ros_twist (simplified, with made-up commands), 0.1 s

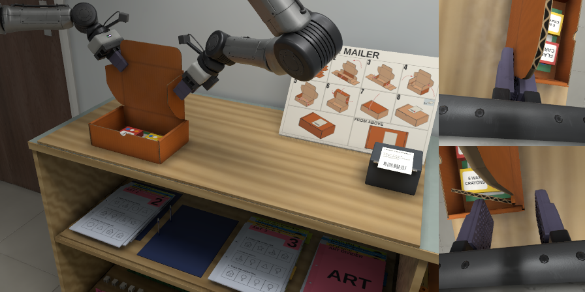R 267 -118 980, 0 66 -75, 100 0 0, 50. L 281 99 1015, 0 -71 -71, -100 1 -1, 3. Base. Camera -733 -668 1404, 81 36 -47, 41 -91 2

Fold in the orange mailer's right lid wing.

right_twist: {linear: {x: 0.037, y: 0.064, z: -0.016}, angular: {x: 0.60, y: 0.07, z: 0.03}}
right_gripper: {position: 0.050}
left_twist: {linear: {x: 0.000, y: 0.000, z: 0.000}, angular: {x: 0.00, y: 0.00, z: 0.00}}
left_gripper: {position: 0.000}
cmd_vel: {linear: {x: 0.000, y: 0.000}, angular: {z: 0.00}}
